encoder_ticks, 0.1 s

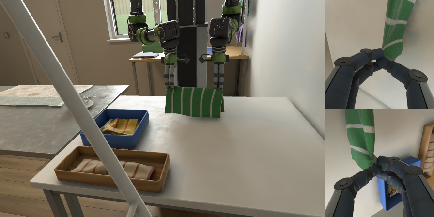R joints -40 -15 114 7 -107 41, 350 -37 155, 50 1 -87, 87 1 50, 0, tips 0 -5 144, 12 4 147, -12 -1 144. L joints -13 -24 121 2 -106 13, 352 171 154, 50 0 -86, -86 0 -50, 0, tips 0 3 141, 12 -2 143, -12 1 145. Torso joints 777. Base. Camera 1213 123 451, -88 -21 -42, -20 98 -7
1594,1880,3344,2123,834,2512,0,0,-5,144,12,4,147,-12,-1,144,1905,1772,3421,2074,844,2197,0,0,3,141,12,-2,143,-12,1,145,777,0,0,2048

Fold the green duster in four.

1600,1887,3328,2125,836,2505,0,0,18,130,12,-15,136,-12,-13,136,1907,1782,3407,2074,837,2195,0,0,-10,133,12,7,138,-12,16,137,777,0,0,2048
